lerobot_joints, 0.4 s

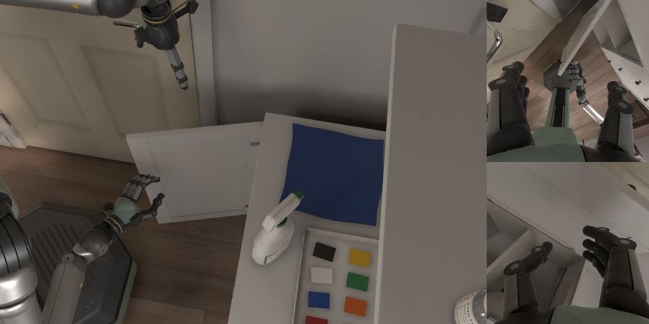R joints -23 35 -46 117 36 -5 -22, 428 -115 642, 94 27 -22, 2 59 81, 48, tips 0 -34 144, 23 32 147, 0 32 147, -23 32 146. L joints 148 -14 -143 66 -42 77 -92, 563 -44 1082, 0 0 -100, 0 -100 0, 126, tips 0 76 145, 23 -74 147, 0 -74 147, -23 -74 147. Torso joints 567. Camera 281 -706 2060, 26 33 -91, 82 -58 3
{"right_j1.pos": -22.7, "right_j2.pos": 34.6, "right_j3.pos": -46.0, "right_j4.pos": 117.0, "right_j5.pos": 36.2, "right_j6.pos": -5.0, "right_j7.pos": -22.0, "right_grip.pos": 38, "right_thumb_x.pos": 0.0, "right_thumb_y.pos": -33.8, "right_thumb_z.pos": 144.4, "right_index_x.pos": 23.0, "right_index_y.pos": 31.7, "right_index_z.pos": 146.6, "right_middle_x.pos": 0.0, "right_middle_y.pos": 31.8, "right_middle_z.pos": 146.6, "right_ring_x.pos": -23.0, "right_ring_y.pos": 32.2, "right_ring_z.pos": 146.4, "left_j1.pos": 148.1, "left_j2.pos": -14.4, "left_j3.pos": -142.9, "left_j4.pos": 66.2, "left_j5.pos": -41.6, "left_j6.pos": 76.9, "left_j7.pos": -92.3, "left_grip.pos": 100, "left_thumb_x.pos": 0.0, "left_thumb_y.pos": 75.8, "left_thumb_z.pos": 144.9, "left_index_x.pos": 23.0, "left_index_y.pos": -74.1, "left_index_z.pos": 146.5, "left_middle_x.pos": 0.0, "left_middle_y.pos": -74.1, "left_middle_z.pos": 146.5, "left_ring_x.pos": -23.0, "left_ring_y.pos": -74.1, "left_ring_z.pos": 146.5, "t1.pos": 567.2}

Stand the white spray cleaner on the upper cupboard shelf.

{"right_j1.pos": -27.8, "right_j2.pos": 59.2, "right_j3.pos": -37.9, "right_j4.pos": 128.1, "right_j5.pos": 32.0, "right_j6.pos": -4.8, "right_j7.pos": -13.2, "right_grip.pos": 46, "right_thumb_x.pos": 0.0, "right_thumb_y.pos": -37.7, "right_thumb_z.pos": 144.4, "right_index_x.pos": 23.0, "right_index_y.pos": 36.6, "right_index_z.pos": 146.5, "right_middle_x.pos": 0.0, "right_middle_y.pos": 36.7, "right_middle_z.pos": 146.6, "right_ring_x.pos": -23.0, "right_ring_y.pos": 36.2, "right_ring_z.pos": 146.4, "left_j1.pos": 148.2, "left_j2.pos": -14.3, "left_j3.pos": -143.0, "left_j4.pos": 66.3, "left_j5.pos": -41.6, "left_j6.pos": 76.9, "left_j7.pos": -92.3, "left_grip.pos": 100, "left_thumb_x.pos": 0.0, "left_thumb_y.pos": 75.7, "left_thumb_z.pos": 144.9, "left_index_x.pos": 23.0, "left_index_y.pos": -74.1, "left_index_z.pos": 146.5, "left_middle_x.pos": 0.0, "left_middle_y.pos": -74.1, "left_middle_z.pos": 146.5, "left_ring_x.pos": -23.0, "left_ring_y.pos": -74.1, "left_ring_z.pos": 146.5, "t1.pos": 567.3}
